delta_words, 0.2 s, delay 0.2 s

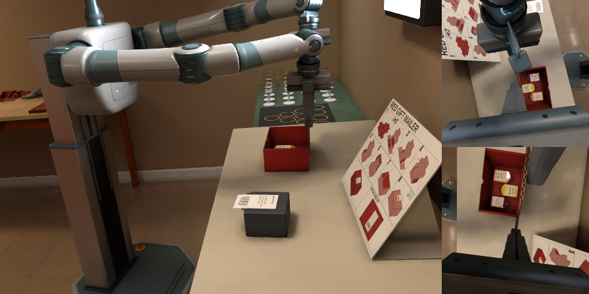R 236 439 1291, 0 99 14, 98 3 -20, 2. L 266 331 1391, -4 97 -23, -98 1 20, 0. Base. Camera 632, -4 36 93, 99 11 0

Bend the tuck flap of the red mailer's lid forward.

R right 0 tipaway 0 close 2 L left 48 down 31 away 13 tipaway 0 open 1 B500500500
